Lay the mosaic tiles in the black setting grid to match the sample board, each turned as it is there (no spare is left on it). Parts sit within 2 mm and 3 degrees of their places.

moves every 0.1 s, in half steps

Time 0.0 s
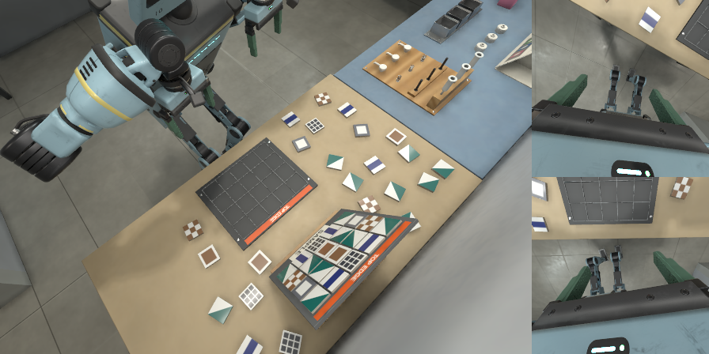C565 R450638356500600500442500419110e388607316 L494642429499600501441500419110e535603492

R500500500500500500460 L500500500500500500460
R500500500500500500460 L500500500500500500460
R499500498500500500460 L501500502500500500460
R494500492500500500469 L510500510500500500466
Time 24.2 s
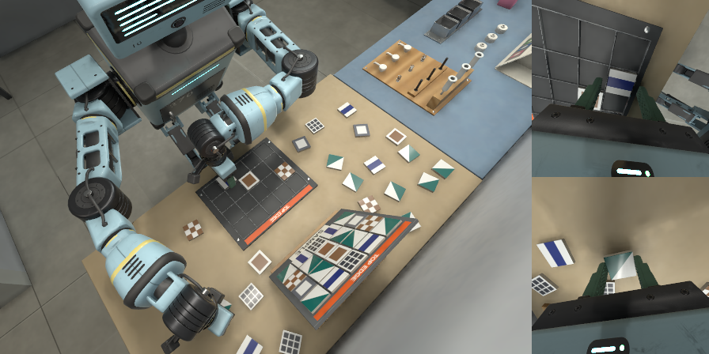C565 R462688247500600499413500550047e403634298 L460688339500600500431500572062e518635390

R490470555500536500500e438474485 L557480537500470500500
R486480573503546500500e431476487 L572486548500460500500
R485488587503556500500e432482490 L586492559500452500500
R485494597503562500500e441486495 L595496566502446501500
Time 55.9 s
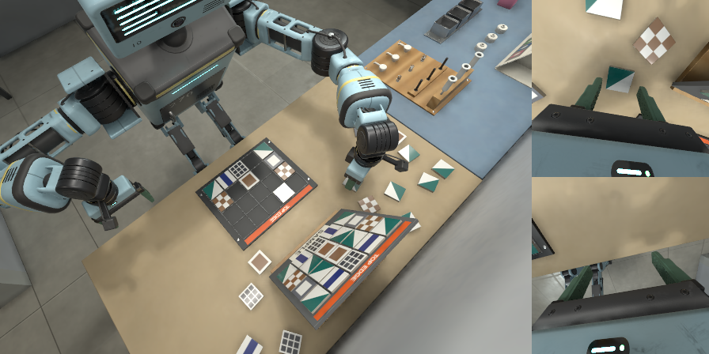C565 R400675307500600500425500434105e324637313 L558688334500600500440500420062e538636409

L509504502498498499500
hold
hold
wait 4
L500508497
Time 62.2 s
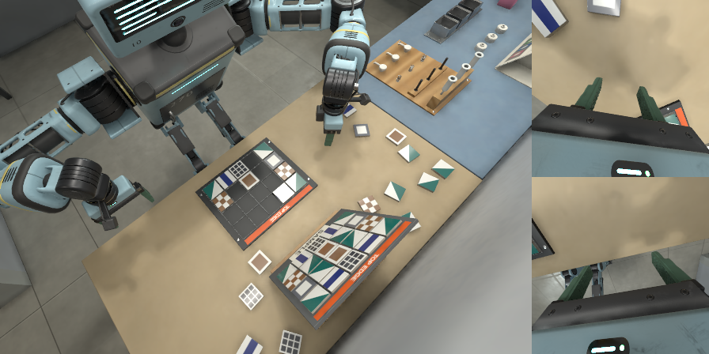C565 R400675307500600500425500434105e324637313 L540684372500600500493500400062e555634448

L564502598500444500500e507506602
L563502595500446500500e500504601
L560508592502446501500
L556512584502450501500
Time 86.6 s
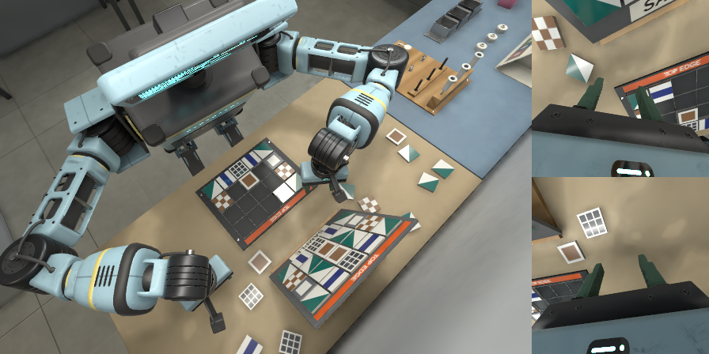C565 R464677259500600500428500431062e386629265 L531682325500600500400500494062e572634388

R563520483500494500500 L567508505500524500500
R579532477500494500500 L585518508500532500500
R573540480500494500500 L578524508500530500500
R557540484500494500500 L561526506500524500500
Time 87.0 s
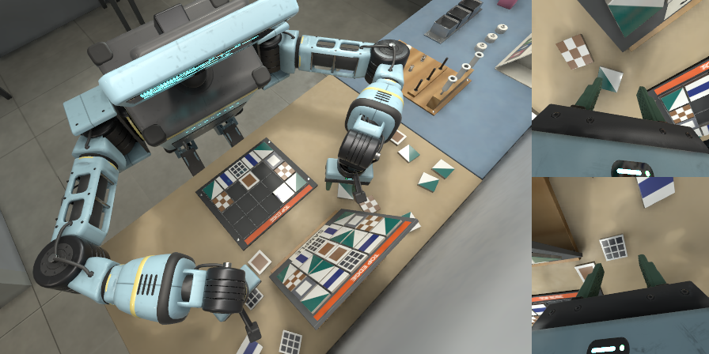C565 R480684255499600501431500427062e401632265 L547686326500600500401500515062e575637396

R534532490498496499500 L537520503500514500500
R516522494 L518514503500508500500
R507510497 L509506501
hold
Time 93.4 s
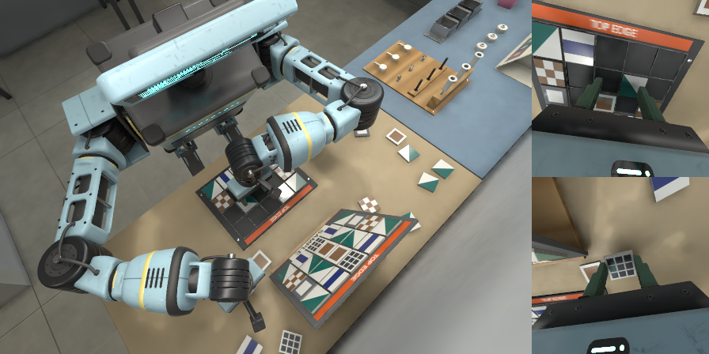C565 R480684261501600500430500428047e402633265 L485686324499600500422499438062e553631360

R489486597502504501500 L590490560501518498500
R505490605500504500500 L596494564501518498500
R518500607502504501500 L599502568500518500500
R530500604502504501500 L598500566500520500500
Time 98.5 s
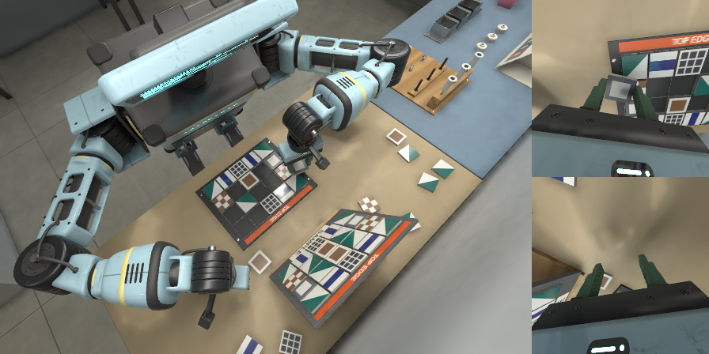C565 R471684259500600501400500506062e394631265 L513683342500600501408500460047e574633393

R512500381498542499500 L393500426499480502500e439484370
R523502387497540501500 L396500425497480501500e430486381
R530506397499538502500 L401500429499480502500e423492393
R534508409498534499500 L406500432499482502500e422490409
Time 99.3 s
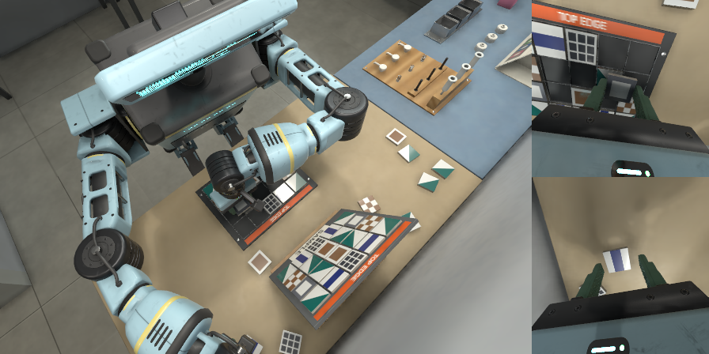C565 R481688223500600501413499550062e418633269 L471685313500600500423500436047e541630350

R510504492498504499500 L460512470499492502500
L481510482497496501500
L491504492
hold
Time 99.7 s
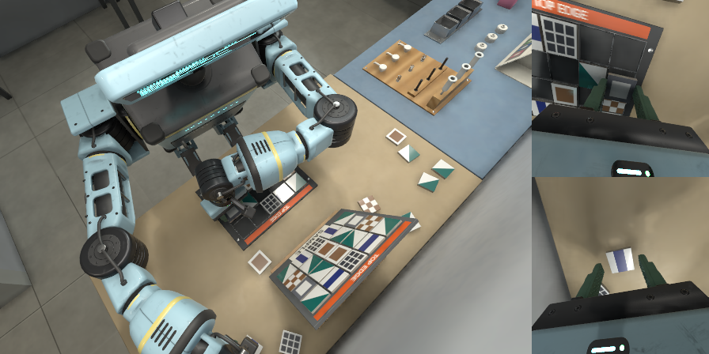C565 R482688223500600500414500551062e420634270 L467687310500600500425500434047e535632346

L501500498
R500500500
hold
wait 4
R502508501 L502504501
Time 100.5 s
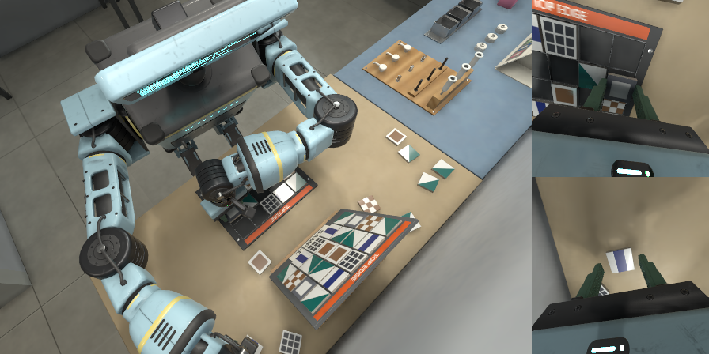C565 R482688223500600500414500551062e420634270 L467687310500600499425500434047e535632347

R503514502500502500500 L502510501
R502520504 L500516500
R501522503500502500500 L500516500
R498518499 L500512500
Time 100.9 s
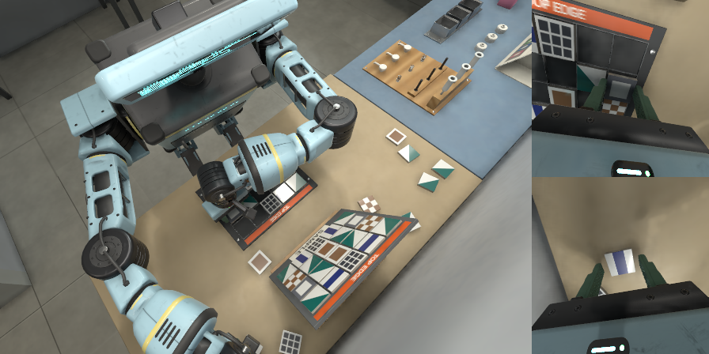C565 R482692223500600500415500552062e420636270 L467690310500600500425500434047e535634347

R500512500 L501508498
R500508500
R500504500500500500479 L500502500502500501510
L500502500502500501509
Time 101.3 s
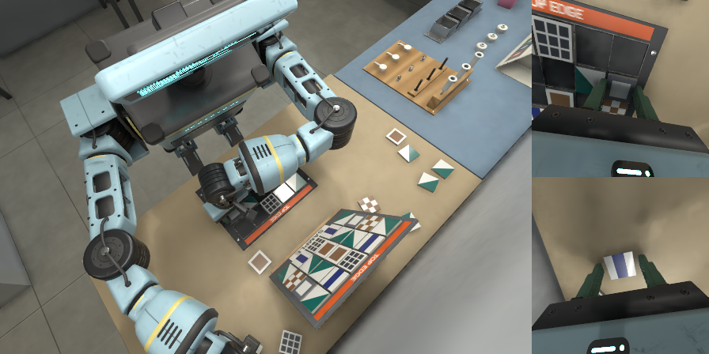C565 R482694223500600500415500552061e420637270 L467691310499600500425500434049e535634347

hold
hold
R500496500 L500498500
R500480500500500500492 L502488501
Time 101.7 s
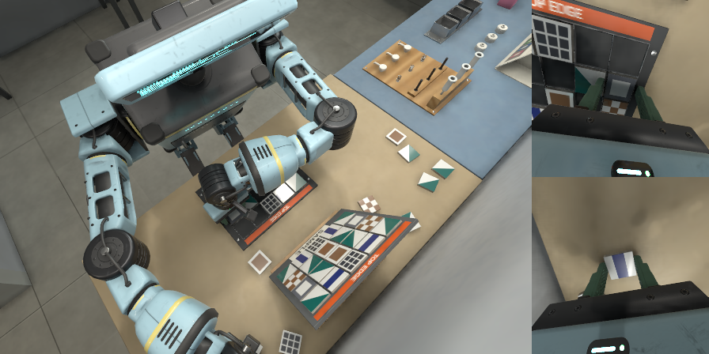C565 R482694223500600500415500552047e420637270 L467691310499600500425500434056e535634347

R497464505 L505480503498500499506
R487458518500502500500 L520478509
R476462535500504500500 L540478516
R470470557500508500500 L564482523502502501500
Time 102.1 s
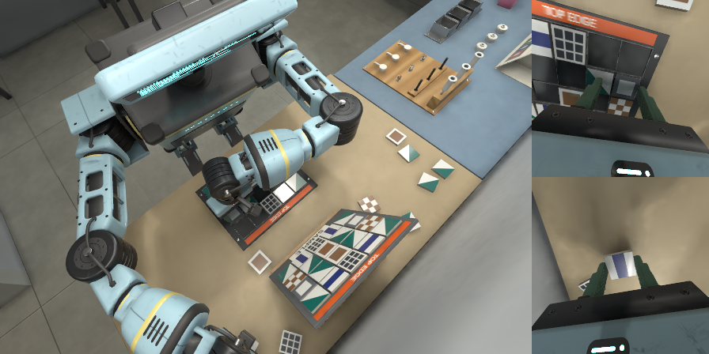C565 R479686227500600500416500553047e413632268 L472686311500600499425499434062e539632349

R467478579500508500500 L584488529
R473486598502510501500 L600494535501502498500e578492566
R481494611503512499500 L609496539501502498500
R491498618503512499500 L615498541500502500500
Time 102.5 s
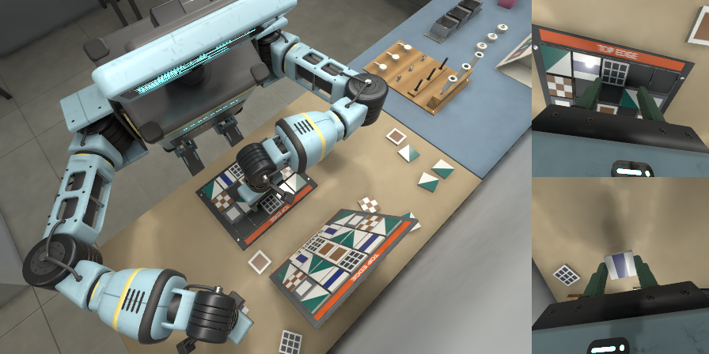C565 R474682244500600499419501559047e398629266 L490684318500600500424500435062e556631363

R502502620502510501500 L617502542500502500500
R512500620502510501500 L618498541501504498500
R517500619502512501500 L618500543
R523502618502512501500e537486503 L617500542e547504601
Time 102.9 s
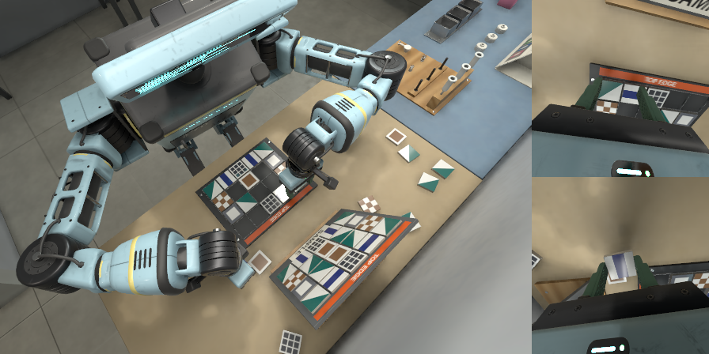C565 R475682273500600499425501566047e398628266 L519684328500600500422500437062e571634385

R528502617502512501500 L617500542500502500500e537498601
R529506613502512501500 L617498542
R530510604501510498500 L617498542501502498500
R527514584501508498500 L615502541503504499500
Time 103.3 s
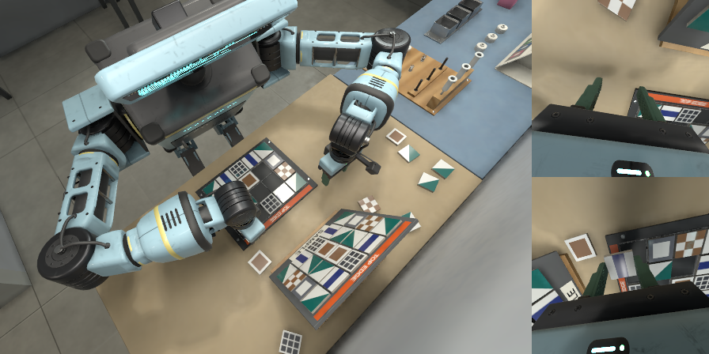C565 R481683298500600499431500573047e410626268 L545684337500600500421500438062e577635407

R522514564500506500500 L616500539
R515512542502504501500 L617500542501502498500
R508508523 L614500543e501498559
R503504509 L614500540500502500500e498494552
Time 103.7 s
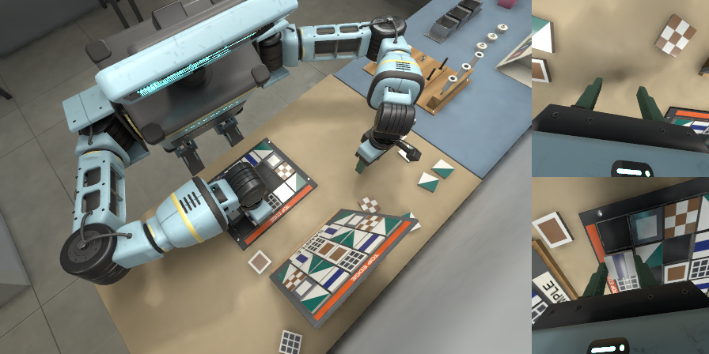C565 R485686308499600500434500575047e417627270 L570684346500600500420500440062e578636422

L614502540
L611506540499502497500
L605512539499504497500
L586512530
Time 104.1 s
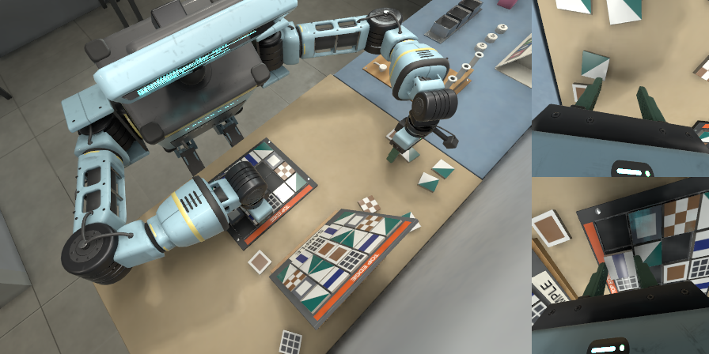C565 R485686308500600500434500575047e417627270 L595686355500600500419500441062e578637429

L567514522
R500500500 L543512515
L523508509
L510504502
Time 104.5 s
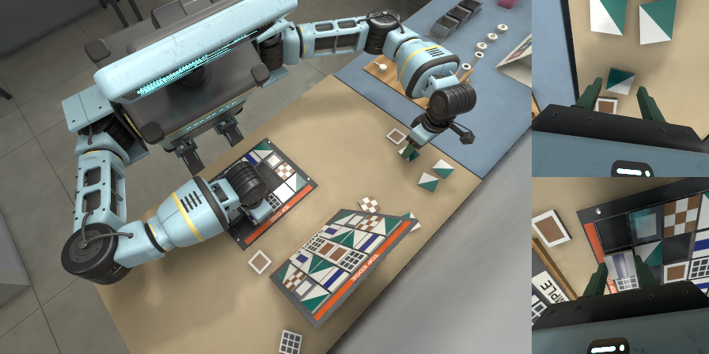C565 R485686308500600500434500575047e417627270 L605688358500600500419500442062e578638430

hold
hold
L500500500
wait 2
R500506500 L498508499500504500500
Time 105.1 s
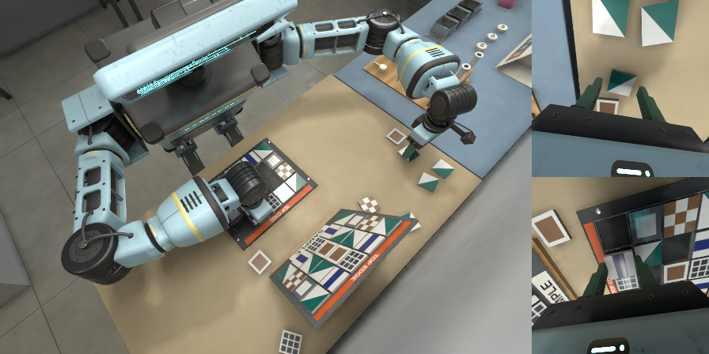C565 R485686308500600500434500575047e417627270 L606688358500600500419500442062e578638430

R501510503 L497516498500506500500
R501514503 L497520498502506501500
R502516501 L498522499
R500514500 L498518499500502500500
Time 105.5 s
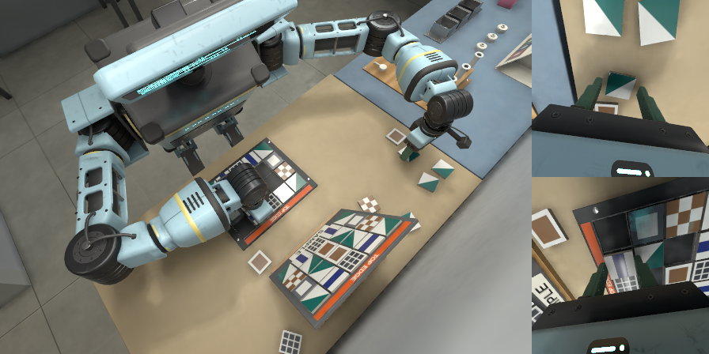C565 R485689309499600500433499575047e418628270 L605692358500600500417500445062e578639430

R500508500 L500512500
R500504500 L500506500
R500502500498498499510 L500504500500500500479
R500500500498498499509
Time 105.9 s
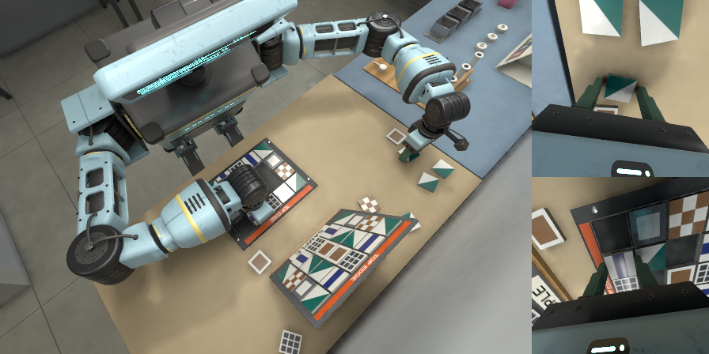C565 R485690309500600500433500574051e418629270 L605694358500600500416500445055e578640430

R500500500500500500500
hold
R500498500 L500496500
R500490500 L498480499500500500492
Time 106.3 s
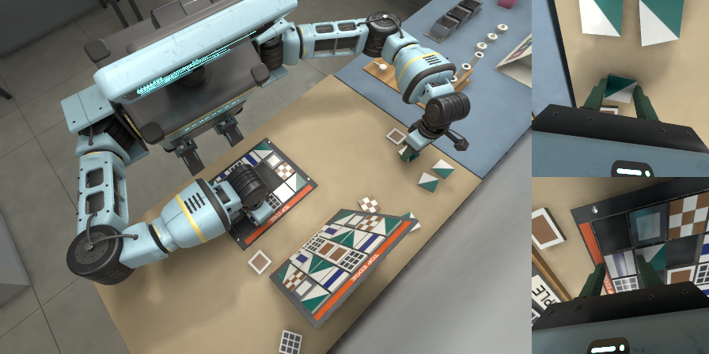C565 R485690309500600500433500574056e418629270 L605694358500600500416500445047e578640430

R499484497500498500506 L494464498
R501482491500488500500 L476460496e499484504
R501484484500476500500 L455462491500498500500e499484504
R501486474500462500500 L425468482e500490500
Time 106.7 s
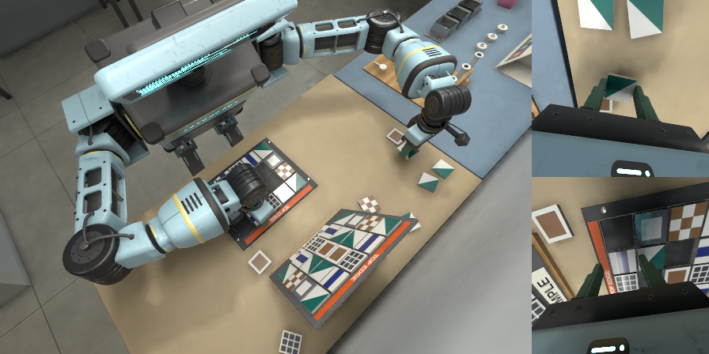C565 R485687307500600500427500568062e417628270 L600686357500600500417500445047e578637430

R503490463500450500500 L399476476500498500500e501492496
R504494459500442500500 L385486473500496500500e501492491
R505496457500438500500 L376494472e502494480
R506498456500436500500 L372498470501496503500e503498463
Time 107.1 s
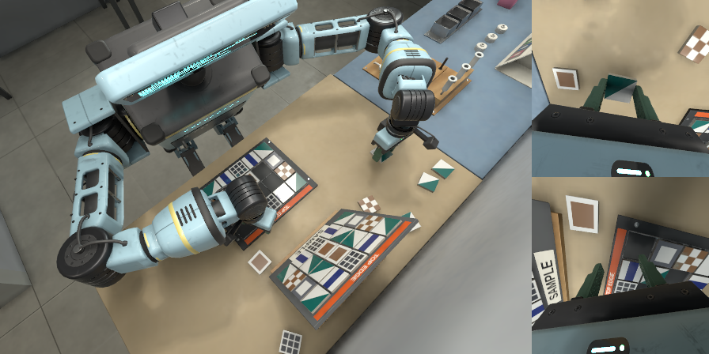C565 R486685298500600500405500532062e414629268 L576683351501600500418501443047e578635428

R506500456500436500500 L372500470501496503500e503496453
R504502456500436500500 L372502470499496502500e501494442
R505500455500436500500 L371500469499496502500e499494428
R505502455499436502500 L370502470502496501500e495490416
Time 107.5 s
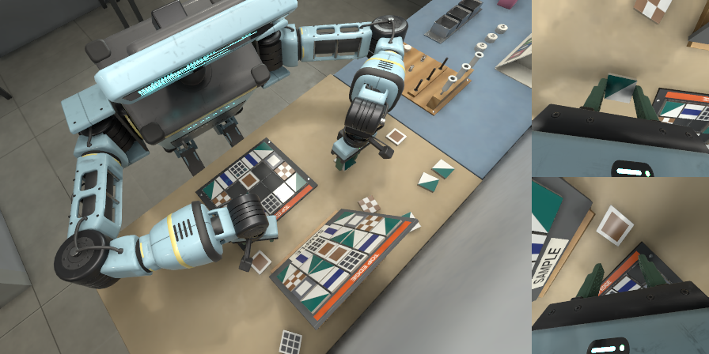C565 R487685288500600500401500483062e412630268 L547683345500600500420500440047e578634415

R505502455499436502500 L374500471500496500500
R505504457500438500500 L372500470499496502500
R505508462500444500500 L371502472
R503506468498454499500 L371500472499496502500e458486385
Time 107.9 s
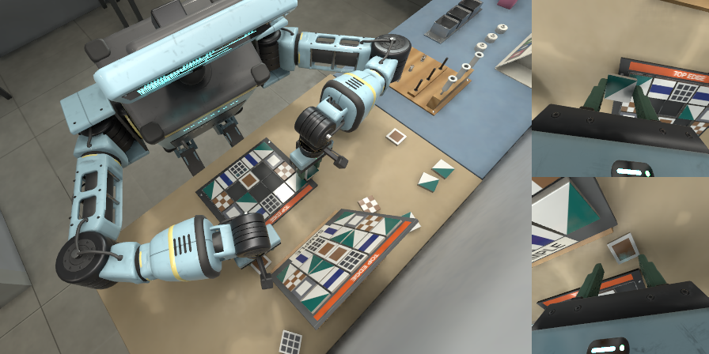C565 R488686279500600500419500441062e412632267 L520683339500600500421500438047e574632393

R502508477498464499500 L374500471e446484385
R503506485500478500500e500500500 L371500472499496502500e435484387
R501504491500488500500 L371502472
L378506472499496502500
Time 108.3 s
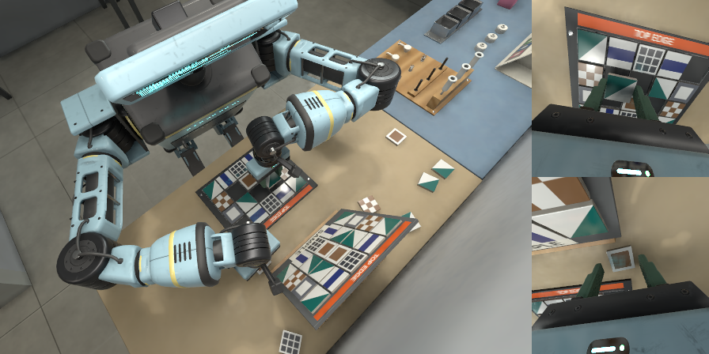C565 R489687275500600500432500427062e411632267 L492682333500600500423500436047e560629368

L389514477
L410514479500498500500
L431514484500498500500
L456512489499498502500
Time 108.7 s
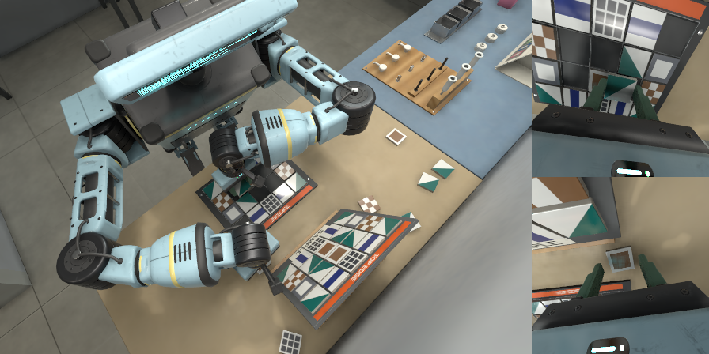C565 R489688275500600500432500427062e411633267 L471685329501600501425501434047e544630353

L477508494
L491504499
hold
hold
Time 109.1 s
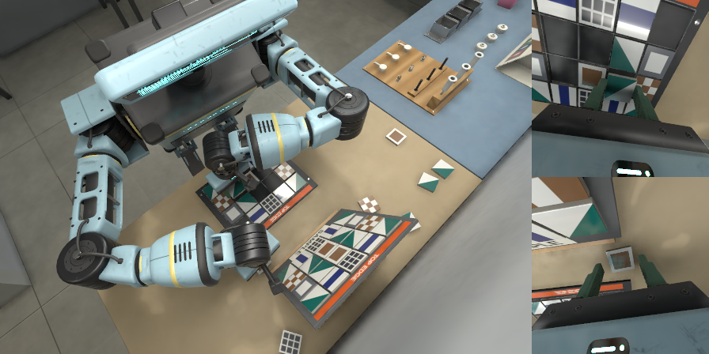C565 R489688275500600500432500427062e411633267 L468687328500600500425500434047e542631351

hold
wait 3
R500508500 L503504499
R500516500 L503510499
R500520500 L502514501
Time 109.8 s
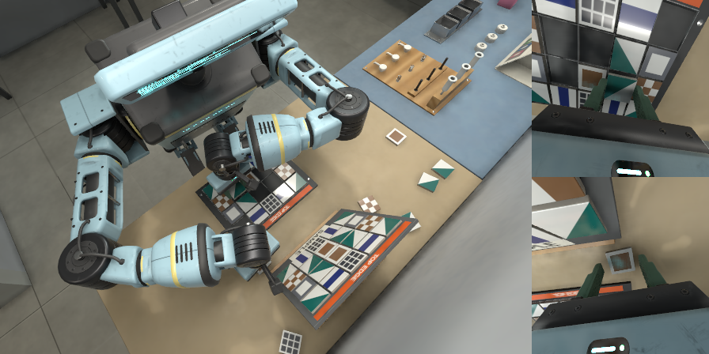C565 R489690275500600500432500427062e411634267 L469688328500600500425500434047e542631351

R498520499500502500500 L502516501
R500518500 L500512500
R500514500 L500508500
L500504500
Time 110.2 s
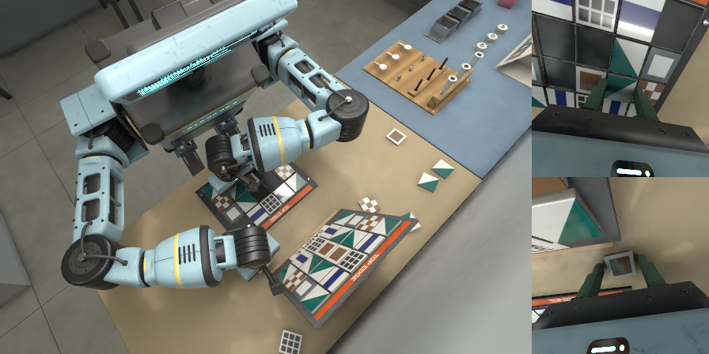C565 R489693275500600500431500427062e411636267 L469690328500600500425500434047e542633351

R500502500500500500479 L500502500500500500510
L500500500500500500509
hold
L500500500
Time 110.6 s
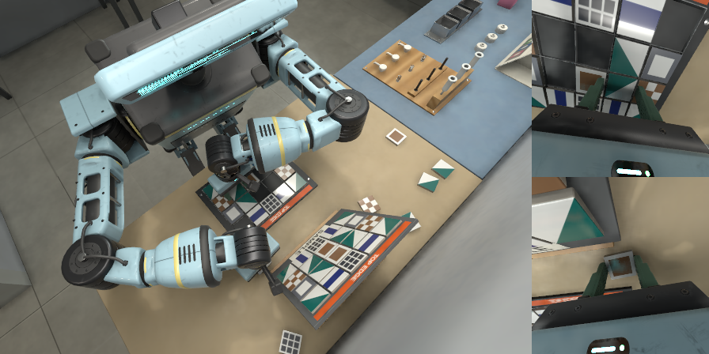C565 R489693275500600500431500427047e411636267 L469691328500600500425500434056e542633351

R500498500
R500482500500500500492 L500490500
R499468502 L504480501500500500506
R499476502 L522478503e517484514
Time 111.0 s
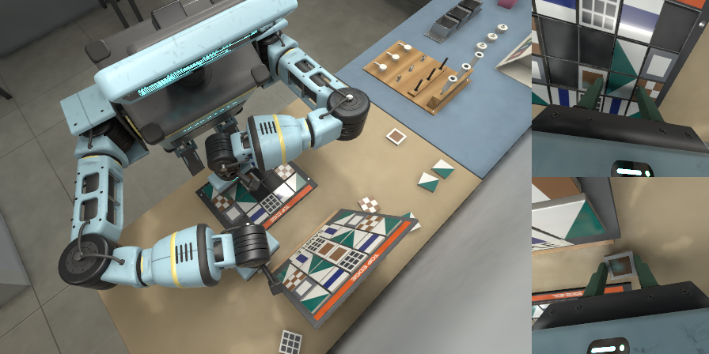C565 R488689275500600500431500427047e411634267 L470688328500600500425500434062e543632351

R500492500 L544480506500498500500e534482528
L573484507500494500500
R501496503 L598488510500494500500
R499486512 L614494511500494500500
